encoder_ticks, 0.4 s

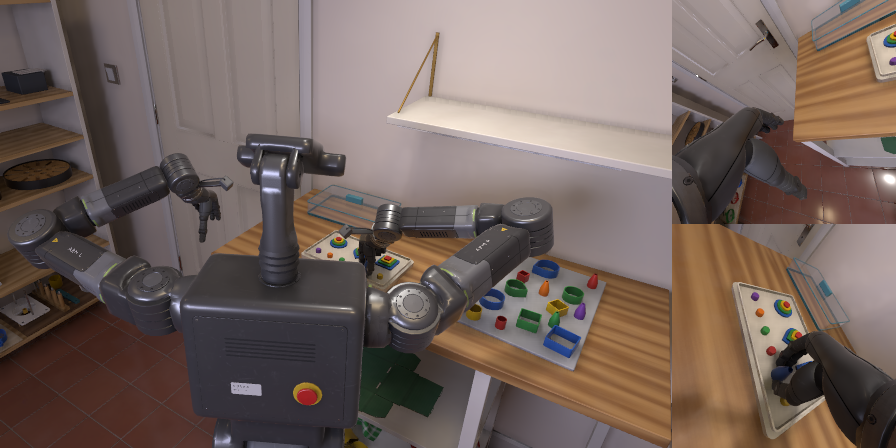R joints 118 50 -116 125 62 -58 70, 457 -153 32, 0 0 -100, 97 26 0, 21, tips 15 29 124, 24 65 125, 6 65 125, -10 43 56, -22 42 51. L joints 103 68 -77 123 74 -84 55, 447 271 136, 0 0 -100, -100 0 0, 96, tips 15 12 123, 21 -106 124, 4 -106 125, -13 -107 122, -28 -104 102. Torso joints 252. Base. Camera -617 -131 758, 87 5 -49, 8 -100 2
3392,2621,724,3468,2757,1394,2842,21,15,29,124,24,65,125,6,65,125,-10,43,56,-22,42,51,3223,2825,1170,3452,2890,1088,2671,96,15,12,123,21,-106,124,4,-106,125,-13,-107,122,-28,-104,102,252,0,0,2048

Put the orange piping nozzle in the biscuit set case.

3435,2629,753,3462,2834,1368,2796,47,15,16,124,24,77,125,6,78,125,-10,41,63,-21,40,57,3223,2825,1170,3452,2890,1088,2671,96,15,12,123,21,-106,124,4,-106,125,-13,-107,122,-28,-104,102,252,0,0,2048
